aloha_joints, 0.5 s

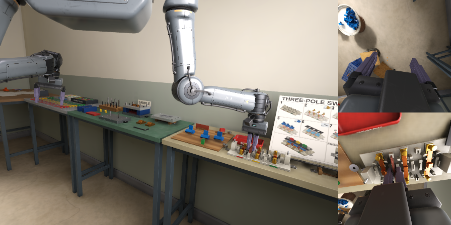R joints -1 3 79 86 -41 -88 -3, 157 -615 36, 0 1 -100, -57 -82 -1, 12. L joints -23 15 3 129 14 -100 12, 314 358 177, 10 20 -97, 38 -91 -15, 94. Torso joints 609. Base. Camera -573 -210 334, 98 -4 -21, -3 -100 5
[-0.408, 0.256, 0.051, 2.249, 0.239, -1.754, 0.217, 1.00, -0.013, 0.045, 1.375, 1.496, -0.713, -1.538, -0.050, 0.12, 0.609, 0.000, 0.000, 0.000]

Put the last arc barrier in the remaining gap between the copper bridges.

[-0.408, 0.256, 0.051, 2.248, 0.239, -1.754, 0.217, 1.00, 0.001, 0.040, 1.390, 1.517, -0.722, -1.562, -0.056, 0.12, 0.609, 0.000, 0.000, 0.000]
